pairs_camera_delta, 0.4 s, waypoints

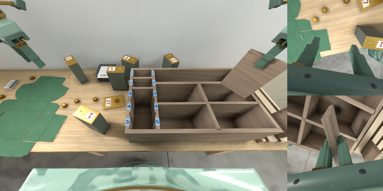R 382 -107 330, -1 58 81, 81 -48 35, 12. L -377 -120 352, 1 58 82, 88 38 -28, 58. Base. Head 0 54. Camera 545, 0 -58 -81

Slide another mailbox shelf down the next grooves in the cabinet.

R: position x=-148 y=+12 z=+0 rotation rx=-0.2 ry=-12.5 rz=-16.9 grip=-11 | base forward=+0 left=+0 turn_left=+0.0
